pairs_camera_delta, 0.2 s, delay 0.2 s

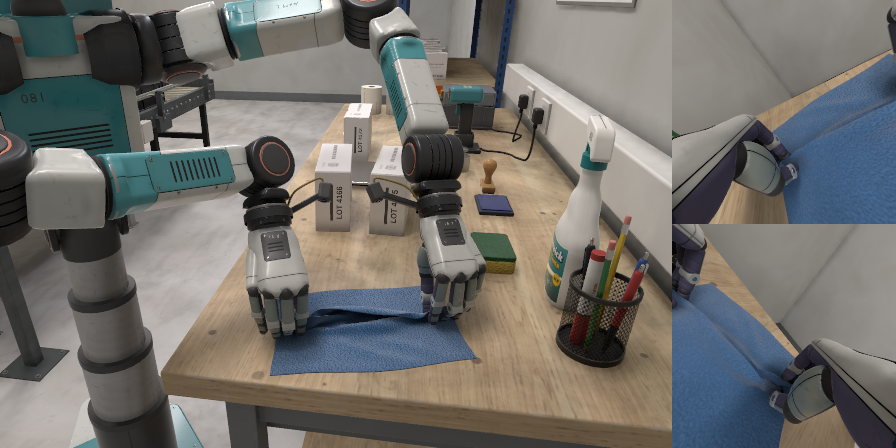R -56 137 664, 4 89 45, 23 43 -87, 0, tips 21 39 121, 21 56 121, 4 53 121, -12 56 119, -28 57 107. L 140 124 691, -4 91 42, -23 -42 88, 0, tips 21 -42 121, 21 -58 122, 4 -53 122, -13 -56 119, -28 -57 107. Camera 1319, 0 -91 -42

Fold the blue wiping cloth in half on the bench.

R: position x=+0 y=+0 z=+0 rotation rx=-0.6 ry=+0.6 rz=+1.0 thumb thumb_x=+1 thumb_y=+5 thumb_z=-1 index index_x=+0 index_y=+0 index_z=+0 middle middle_x=+0 middle_y=+2 middle_z=+1 ring ring_x=+0 ring_y=+0 ring_z=+0 little little_x=+0 little_y=+0 little_z=+0 | L: position x=+0 y=+0 z=+2 rotation rx=+0.2 ry=+1.1 rz=+0.1 thumb thumb_x=+0 thumb_y=-3 thumb_z=-1 index index_x=+0 index_y=+2 index_z=+0 middle middle_x=+0 middle_y=-1 middle_z=+1 ring ring_x=+0 ring_y=+0 ring_z=+0 little little_x=+0 little_y=+0 little_z=+0
